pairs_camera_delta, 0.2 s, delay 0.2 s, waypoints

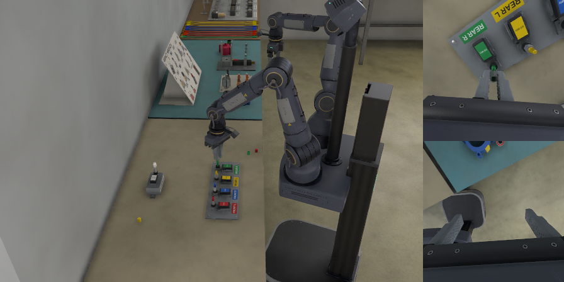R 318 -394 2200, 3 82 57, 43 -52 74, 110. L 27 64 1842, 3 82 57, -66 44 -61, 12. Base. Camera 1177, -3 -82 -57

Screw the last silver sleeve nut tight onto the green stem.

R: position x=+0 y=+0 z=+0 | L: position x=+1 y=+21 z=+15 rotation rx=+0.0 ry=+0.5 rz=+0.4 grip=-3 | base forward=+0 left=+0 turn_left=+0.0
